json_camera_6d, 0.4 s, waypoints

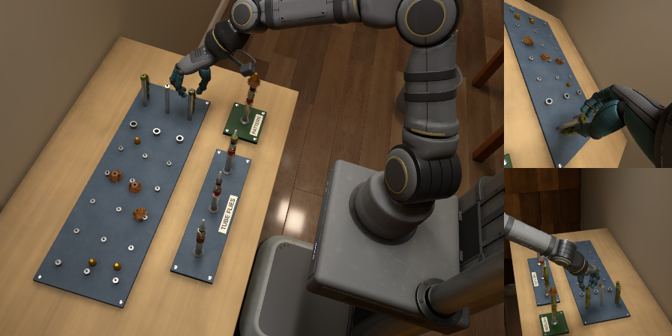R -132 -168 918, -16 52 84, -97 7 -23, 20, tips 12 23 105, 20 56 105, 5 55 105. Base. Camera 802, 16 -52 -84
{"arm": {"position": [-0.132, -0.168, 0.918], "rotation": [0.176, 0.849, -0.499, -0.972, 0.068, -0.226], "gripper": 0.020, "thumb": [0.012, 0.023, 0.105], "index": [0.020, 0.056, 0.105], "middle": [0.005, 0.055, 0.105]}, "base": [0.000, 0.000, 0.000]}

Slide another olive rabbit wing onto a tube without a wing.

{"arm": {"position": [-0.132, -0.169, 0.918], "rotation": [0.175, 0.849, -0.499, -0.972, 0.068, -0.226], "gripper": 0.006, "thumb": [0.012, 0.031, 0.105], "index": [0.020, 0.048, 0.106], "middle": [0.005, 0.049, 0.105]}, "base": [0.000, 0.000, -0.001]}
